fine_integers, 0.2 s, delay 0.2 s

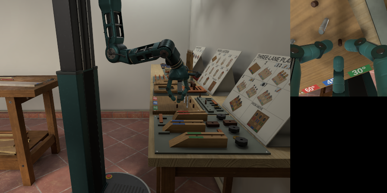R 405 -39 58, 0 0 -100, -76 -65 0, 23, tips 0 -19 152, 17 10 153, -17 10 152. Base. Camera 449 -965 321, -21 94 -26, 98 21 -1
40485,-3915,5783,-28496,13199,-34,2279,0,-1938,15197,1721,994,15254,-1717,992,15207,0,0,0

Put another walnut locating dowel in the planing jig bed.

46564,-120,10118,-28507,13208,1,2312,0,-1948,15197,1715,1028,15251,-1721,1005,15203,13,0,4
